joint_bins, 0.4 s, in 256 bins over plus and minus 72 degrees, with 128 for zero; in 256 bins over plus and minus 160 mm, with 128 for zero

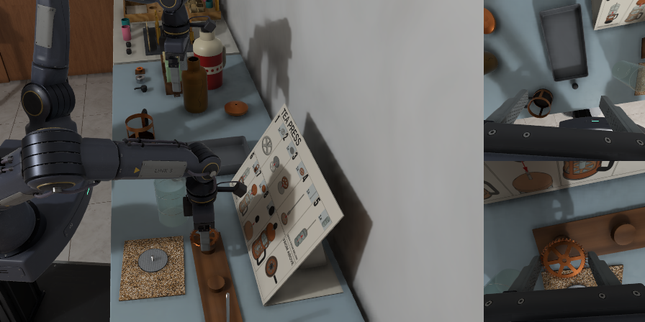R joints 5 49 26 85 -45 64 30, 533 -121 67, 0 -1 -100, 17 -99 1, 71. L joints -19 12 -9 86 -18 86 12, 433 231 302, 0 0 -100, 0 -100 0, 110. Torso joints 458. Base. Camera 657 -877 912, -4 78 -63, 100 6 1

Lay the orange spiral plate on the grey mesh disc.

138 108 132 161 128 116 135 158 128 128 128 128 128 128 128 255 128 128 128 128
